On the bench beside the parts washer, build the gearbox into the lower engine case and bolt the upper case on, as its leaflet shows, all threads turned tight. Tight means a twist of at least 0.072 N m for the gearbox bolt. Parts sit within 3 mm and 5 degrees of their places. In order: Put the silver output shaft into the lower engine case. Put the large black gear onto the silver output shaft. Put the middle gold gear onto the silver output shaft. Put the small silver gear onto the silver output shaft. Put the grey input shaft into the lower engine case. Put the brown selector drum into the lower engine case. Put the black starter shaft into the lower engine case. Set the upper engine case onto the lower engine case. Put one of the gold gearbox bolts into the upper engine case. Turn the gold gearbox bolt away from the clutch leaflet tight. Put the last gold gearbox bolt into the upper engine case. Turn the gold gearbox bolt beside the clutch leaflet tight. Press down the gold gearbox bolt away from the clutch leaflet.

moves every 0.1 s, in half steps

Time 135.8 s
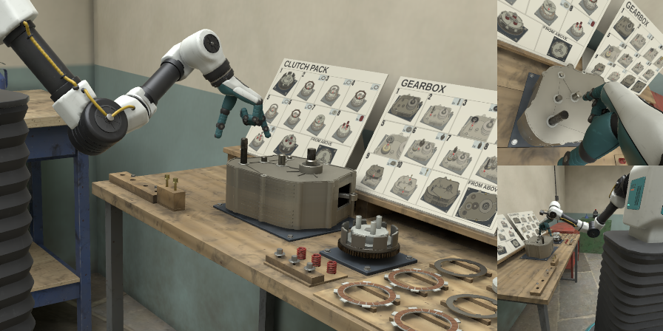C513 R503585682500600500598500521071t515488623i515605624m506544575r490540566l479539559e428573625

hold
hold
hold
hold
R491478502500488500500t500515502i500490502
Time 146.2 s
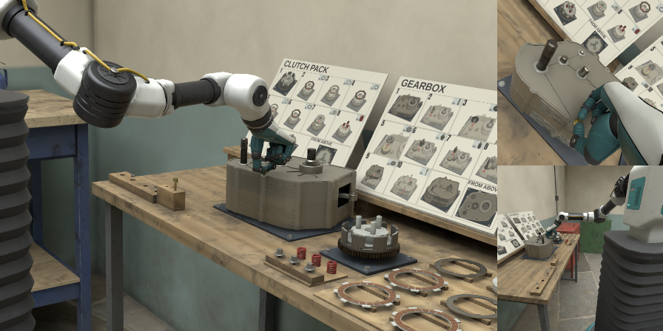C513 R516604661498600503567500574000t518535606i519555608m506545563r490543556l478542551e438551593

R492500500503578503500
R491500502503582503500
R491500502505592503500
R493500502506600501500
R493500504506612501500
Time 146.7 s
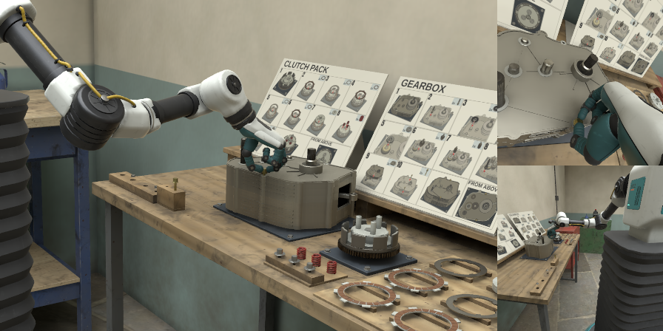C513 R516604660500600508600500506000t518535606i519555608m506545563r490543556l478542551e431563599

R493500504506620500500
R494500507507626498500
R494500507507628496500
R496498507505630495500
R498498508503622495500
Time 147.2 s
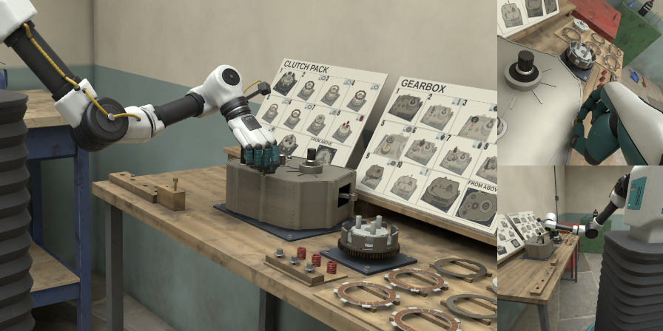C513 R515604660513599508551500414000t518535606i519555608m506545563r490543556l478542551e428573632

R500498508501582496500
R500498506500536498500
hold
hold
Rt502514492i503486491
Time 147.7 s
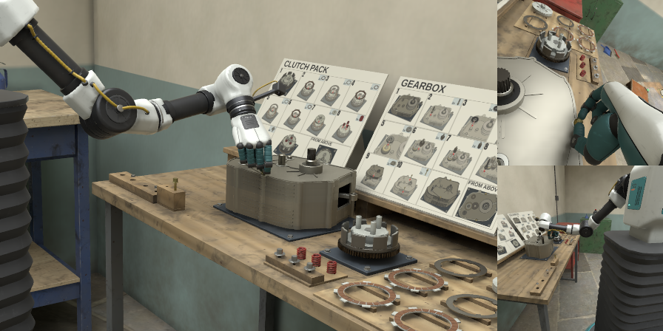C513 R515604660515599504527500404000t517535606i519555608m506545563r490543556l478542551e431569643

R500498506500492500500t501506497i501494497
R501498504499454504500t500499500i500501500
R503498503498412508500t500496501i500503500
R502498499494388509500t500494501i500503499
R500496498492384508500t500496500
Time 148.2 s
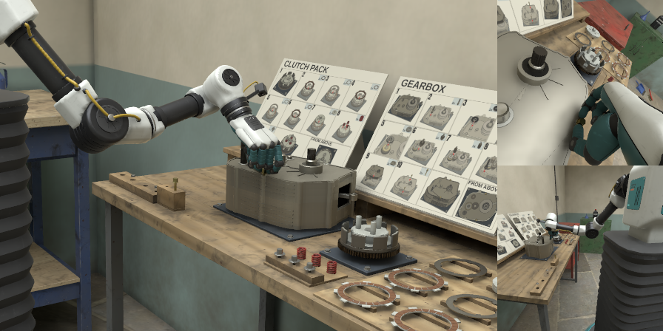C513 R515605661506600508577500436006t517531607i518559608m506545563r490543556l478542551e428573630

R498496500490384506500t500500499i500502500
R500494500491384504500i499503500m500499505r500500503l501498502
R500494502489382501500t500501500m500498507r500499504l500499503
R500494502490384499500i500501500m500499508r500498507l501498506
R500494502492394498500m500500506
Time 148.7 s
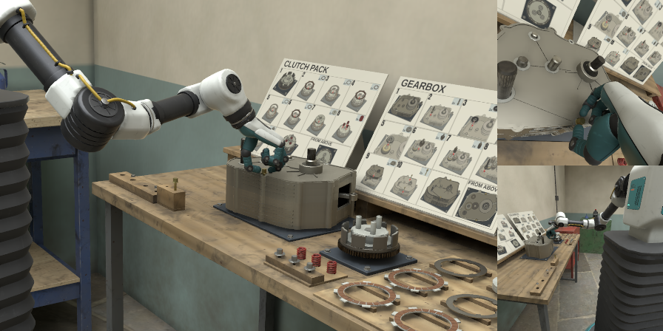C513 R515605660499600500598500522006t517532606i518562608m506543570r490541561l478540555e431565601

R500494502495402497500m500500502r499500503l500500503
R500494502495408495500m500500502r500500502l500500502
R500496502495416495500m500501502r500500502
R500496502495422495500
R500496502498422493500r500499501
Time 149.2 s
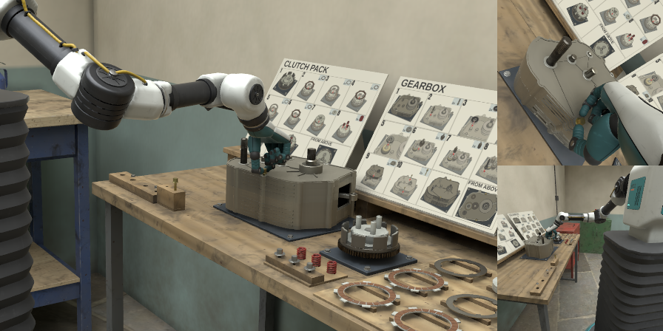C513 R515605661506600496548501588006t517532606i518562608m506544574r490541565l478539559e437552593

R500496502498422493500
R500496500498420493500
R498494501500416494500
R497496503502414492500l500500501
R497496503502416492500
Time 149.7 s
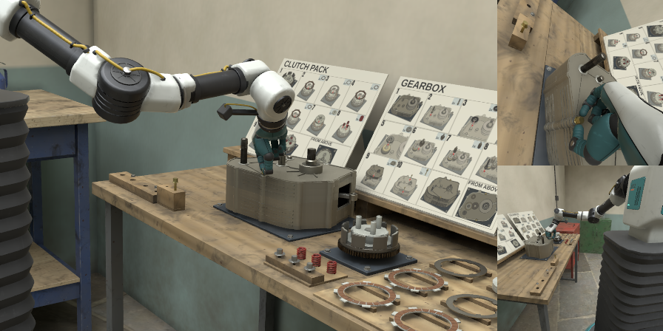C513 R516604661513599502486500599006t517532606i518562608m506544574r490540566l478539559e443551605

R495496503501444494500
hold
R494496499
hold
hold
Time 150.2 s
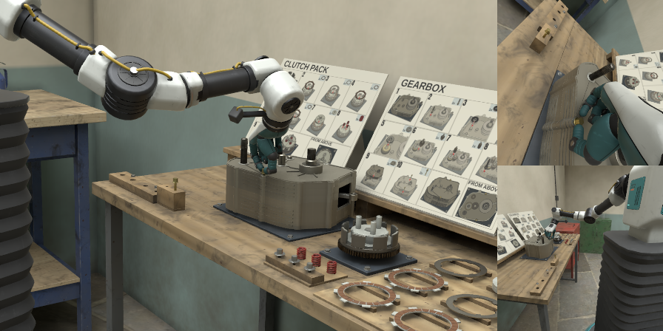C513 R516604661515599506462500593006t517532606i518562608m506544574r490540566l478539560e446551612

R496496499500494500500t500505500i500495500
R496496499500490500500
R498496500500498500500i500495500
R498496500498512501500t500497500i501495500
R497496497497544503500t500501498i501497498l501500499
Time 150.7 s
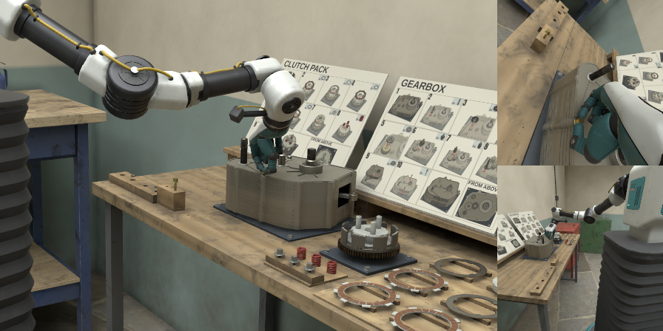C513 R516604661514599505464500593002t518533607i519557609m506544574r490540566l478539560e446551613

R497498497497572505500t501508495i502491494m500500497r500501498l501500498
R497498495498584508500t502515491i503486490r500500497l501500497
R497496497502584507500t502515492i503484490m500500497r500500497
R497496497502582507500t503515492i504483490m500500497r500500497l501500497
R494496499502580507500t502515492i504483489m500500497r500500497
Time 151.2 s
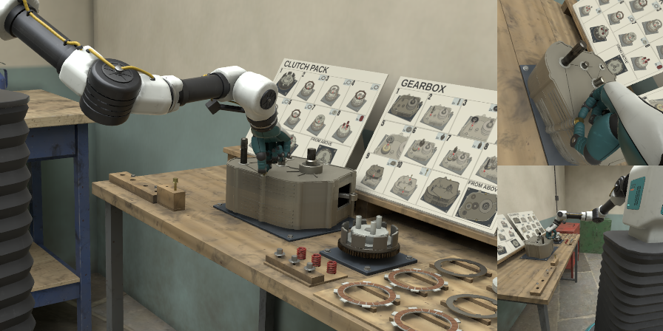C513 R516604661507600497533500594000t518536606i518558609m506544569r490540562l479539556e440550596

R494496499505580505500m500500497r500500497l500500498
R494496499505580505500m500500497r500500497l500500498
R494496499505582505500
R494496500505588505500m500500497r500501498l500501498
R494496500507594504500
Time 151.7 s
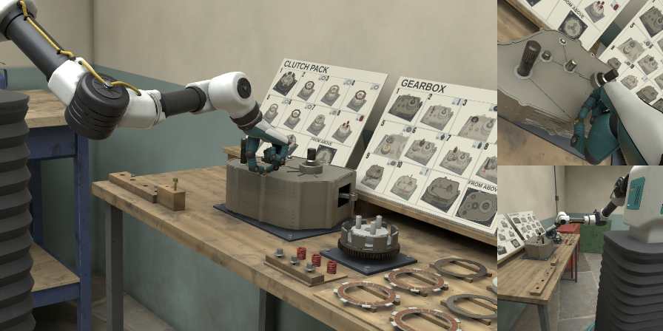C513 R516605660500600499587500549000t517536606i518558609m507544565r491540558l479540553e434557594

R494496500510604502500
R494496500510612501500m500501498r499501499l500501499
R493496502510616501500
R495496503511616499500
R495496503510618494500i504483488r500501499l500501499
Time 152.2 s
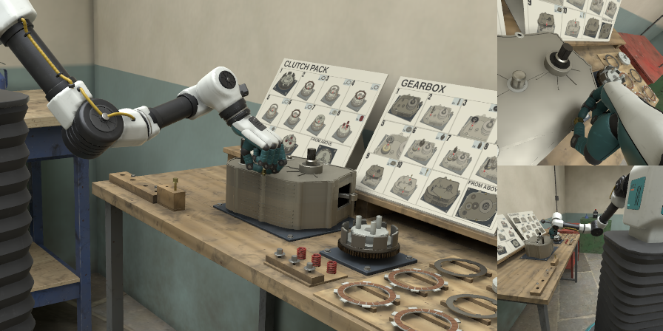C513 R515605660502600507593501464001t517536606i518557609m507545563r490541557l478541552e428572615

R495496505508618492500
R497496505506618491500
R499496506506610491500
R499494504501572494500
hold
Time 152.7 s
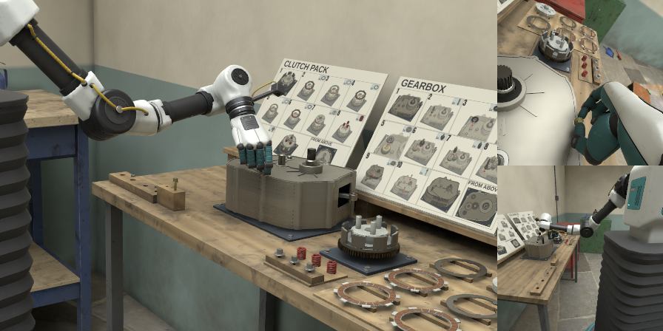C513 R515605660515599504527500404001t516535606i518557609m507545563r490542556l478542551e430570642

R501494502500506500500
hold
hold
Rt502508496i502491494
R500496502500492500500t499500500i500499500
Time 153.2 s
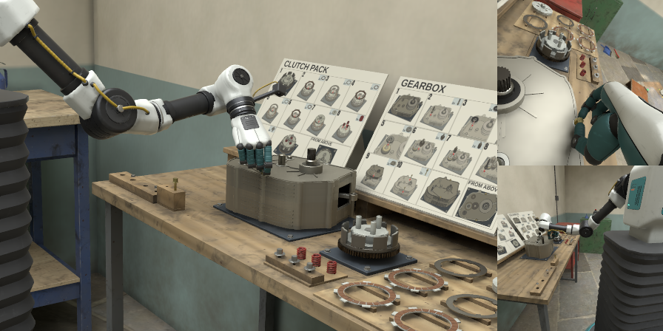C513 R515605660515599504527500404001t516535606i518557609m507545563r490542556l478542551e431569643

R500496500499454504500t500498500i500502500
R502496499496412507500t500495502i500504500
R500496498494388509500
R499494498492384506500t500498500i499503500m500500501r500500501l500500501
R498494500490382506500t501501499m500499505r500500503l500498504
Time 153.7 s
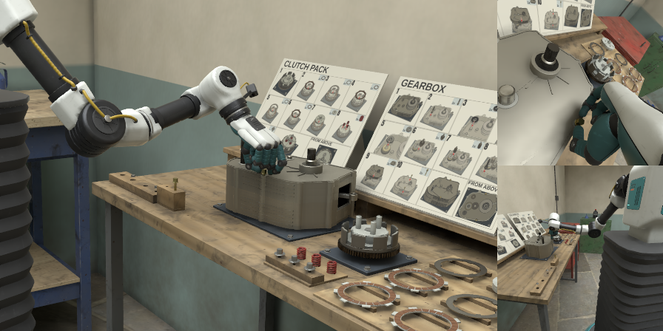C513 R515605660505600507583500444007t516531608i518562609m507545563r490542556l478542551e428573623

R500494500491384504500i500501499m500499506r500499503l500499503
R500496502491384504500i500500499m500500506r500498507l501498505
R499496504489384501500m500500506r500499505l500500503
R499496504490392498500m500499505r500500504l500500503
R500494502493402496500r500500502l500500502
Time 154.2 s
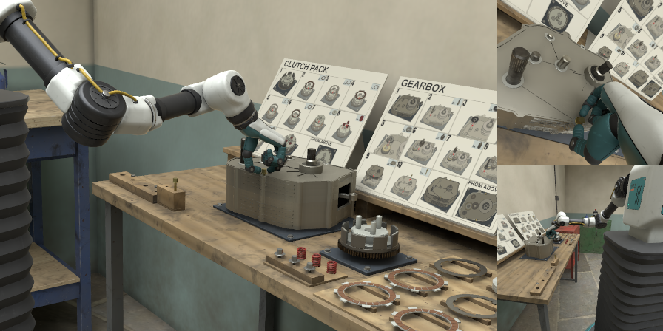C513 R515605660500600498588501547005t517532607i518562608m507543573r490541564l478540557e432561597

R500494502495408495500r500500502
R500496502497416495500
R500496502497422495500l501500501
R501494502498422493500
R500496502498420493500l500499501
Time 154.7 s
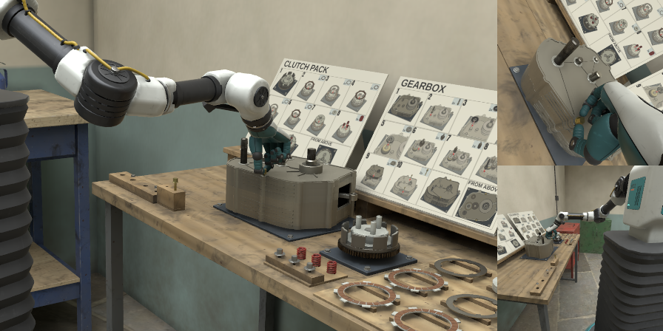C513 R516605660508600497535500594005t517532607i518562608m507543574r490540566l479540559e438551593

R500496502498420493500
R497496503500418492500
R497496503502414492500
R495496503502416492500l501500500
R495496505501444494500
